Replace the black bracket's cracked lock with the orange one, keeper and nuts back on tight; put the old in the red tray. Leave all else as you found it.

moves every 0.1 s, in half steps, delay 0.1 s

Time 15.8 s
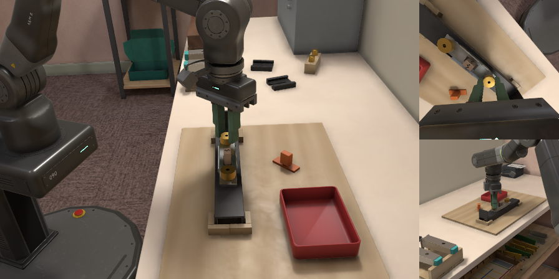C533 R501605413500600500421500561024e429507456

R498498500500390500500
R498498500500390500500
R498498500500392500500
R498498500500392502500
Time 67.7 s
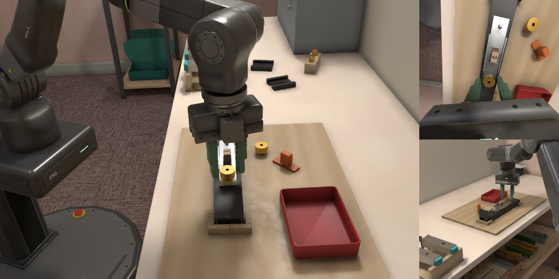C533 R500605384500600500600500505035e433516441

R500498502500610500500
R498498502500610500500
R498498500500610500500
R498498500500610500500
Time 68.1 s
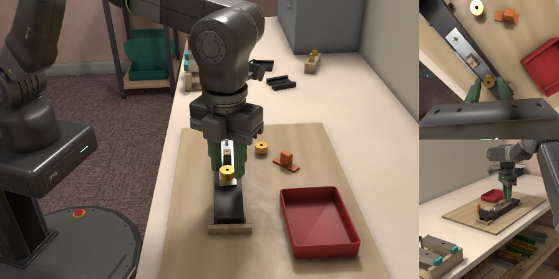C533 R500605384500600500577500436035e433516441

R498500502500610500500
R498500502500610500500
R498498502500608500500
R498498500500608500500
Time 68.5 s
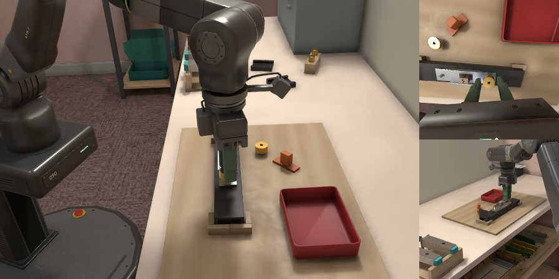C533 R500605384500600500495500400035e433516441

R498498500500610500500
R500498502500610500500
R500498502500610500500
R498500502500610500500
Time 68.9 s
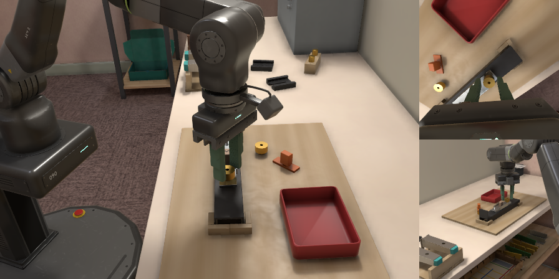C533 R500605384500600500429500429035e433516441

R498500500500610500500
R498498500498610500500
R498498502498610500500
R498500502500608500500
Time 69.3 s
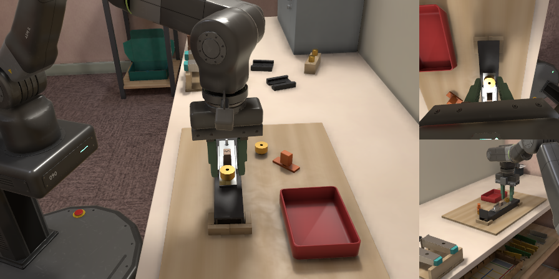C533 R500605384500600500400500506035e433516441

R498500502500608500500
R498500500500610500500
R498500502500610498500
R498500502498606498500
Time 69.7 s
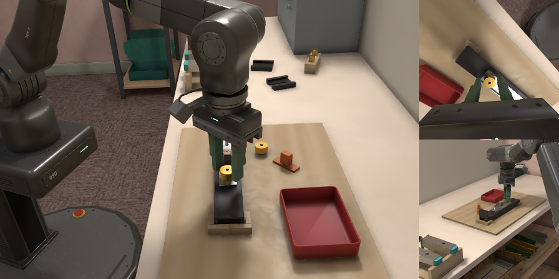C533 R500605384500600500437499578035e433516441

R500498502498590500500
R500500500500568500500
R498500500500538500500
hold
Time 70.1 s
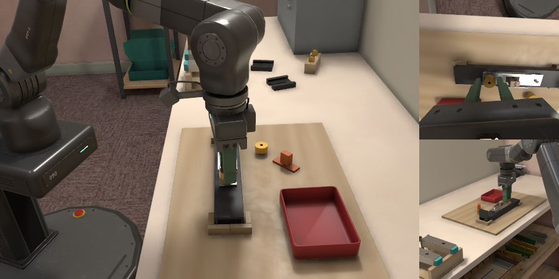C533 R500606384500600500492500600035e433516441

hold
hold
R500498502500500500485
hold
hold
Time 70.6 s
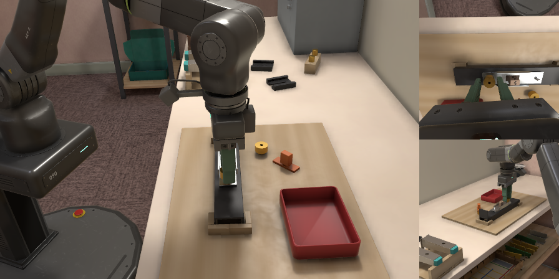C533 R500606384500600500495500600035e433516441

hold
hold
hold
R498500500500496500494
R498500500500474500500
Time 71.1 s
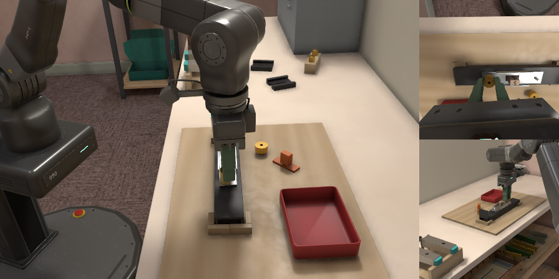C533 R500606385499600500494500600024e434516441

R498498500500446500500
R498498500500418500500
R498498500500400500500
R498498500500392500500
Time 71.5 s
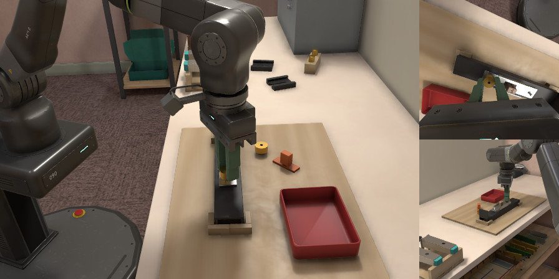C533 R500606385500600500449500586024e433516441

R498498500500390500500
R498498500502390500500
R498498498502390500500
R498498498500388500500
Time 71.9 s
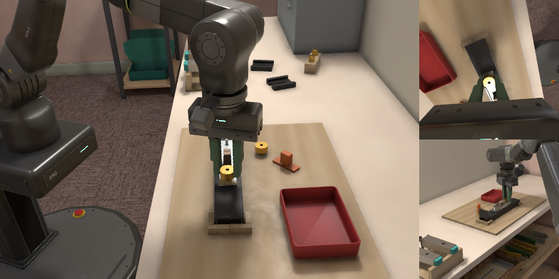C533 R500606385500600500401500510024e433516442

R498498498500388500500
R500498498500390500500
R500498498500390500500
R500498498500390500500
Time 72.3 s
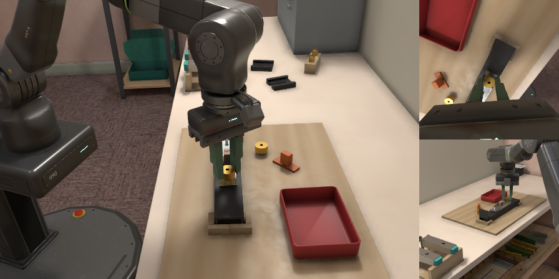C533 R500606385500600500426500433024e433516442

R500498498500390500500
R500498500500390500500
R500498500500390500500
R500498500500390500500
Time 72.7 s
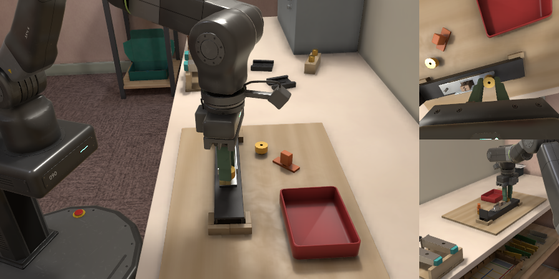C533 R499606385500600500490500401024e433516441

R500498500500390500500
R500498500500388500500
R500498500500390500500
R500498500500390500500
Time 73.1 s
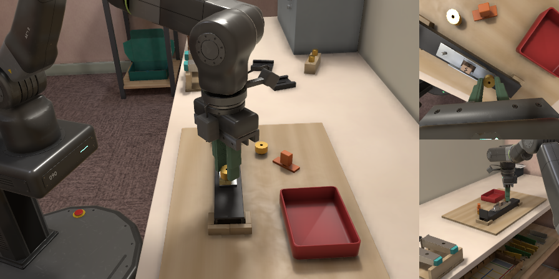C533 R500606384500600500567500426024e433516441

R500498502500390500500
R500498502500390500500
R498498502500390500500
R498498502500390500500
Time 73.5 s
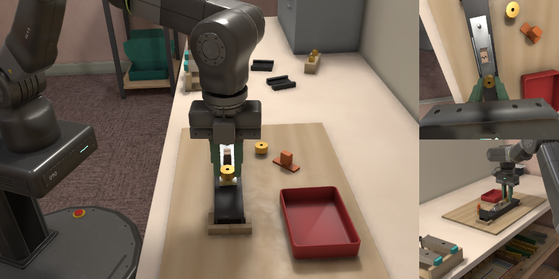C533 R500606384500600500600500500024e433516441

R498498502500394500500
R498498502500410500500
R498498502500432500500
R498498502500462500500
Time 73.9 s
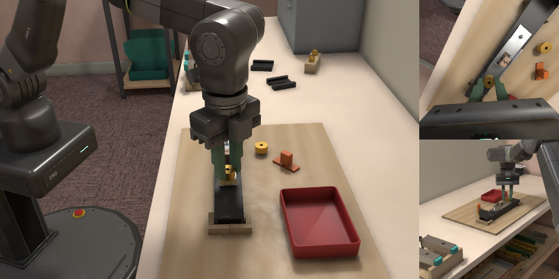C533 R500605384500600500574500567024e433516441

hold
hold
R498498502500500500511
hold
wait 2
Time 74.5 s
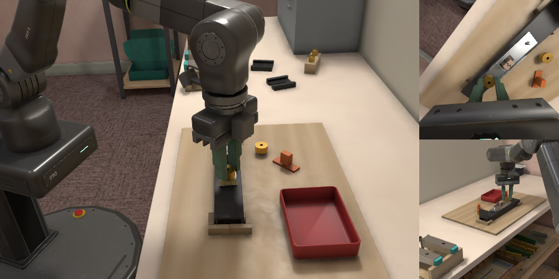C533 R500605384500600500567500575024e433516441

hold
hold
R498498500500504500500
R498498500500526500500
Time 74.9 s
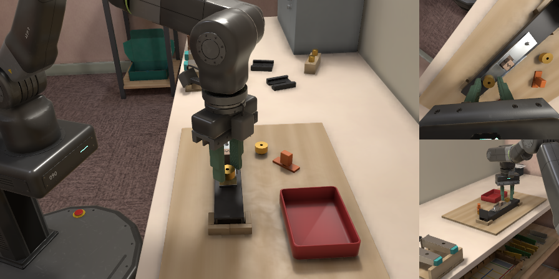C533 R500605384500600500567500574035e433516441

R498498500500554500500
R498498502500582500500
R498496502498600500500
R500496502498608500500
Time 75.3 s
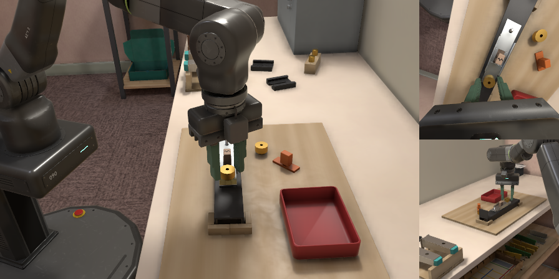C533 R500605384500600500597500525035e433516441

R500496502500610500500
R498498500500610500500
R498498500500610500500
R498498502500610500500
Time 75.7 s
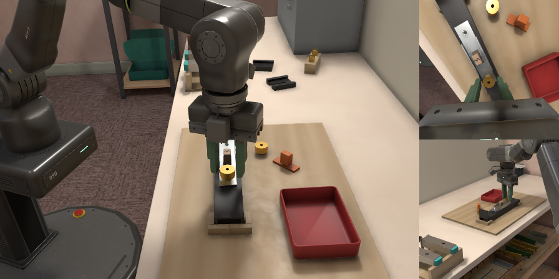C533 R500605384500600500583500445035e433516441

R498498502500608500500
R498500502498608500500
R498500500498610500500
R500498500500610500500
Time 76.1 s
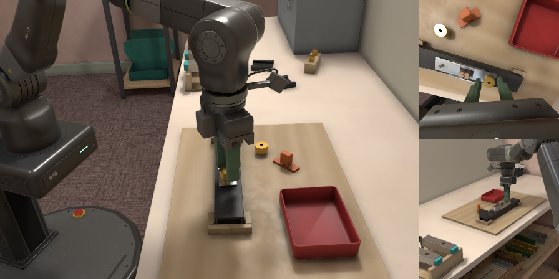C533 R500605384500600500515500401035e433516442

R498498500500610500500
R498498502500610500500
R498498502500610498500
R498498502500610498500
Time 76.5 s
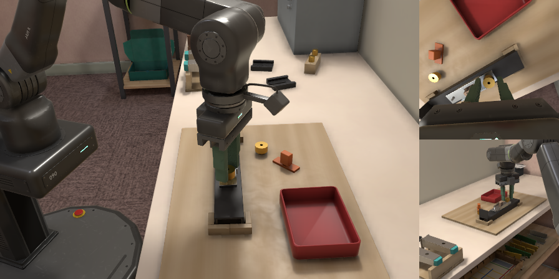C533 R500605384500600500445500416035e433516441

R498498502500610500500
R500500500500608500500
R500500500500608500500
R498498502500610500500
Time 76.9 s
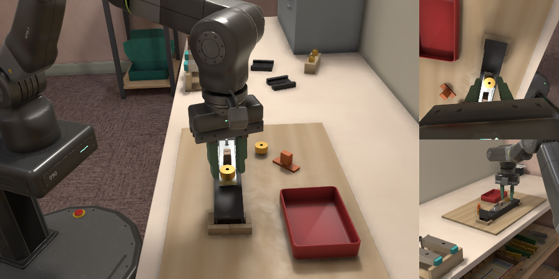C533 R500605384500600500401500484035e433516441

R498498502500610500500
R498500502498610500500
R498502500498610500500
R498500502500610500500
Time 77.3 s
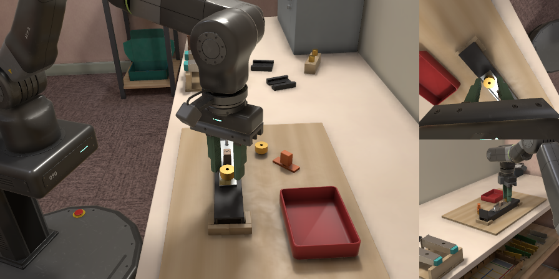C533 R500605384500600500422500563035e433516441

R498500500500606500500
R500500500500590500500
R500500502500568498500
R498498502498538498500
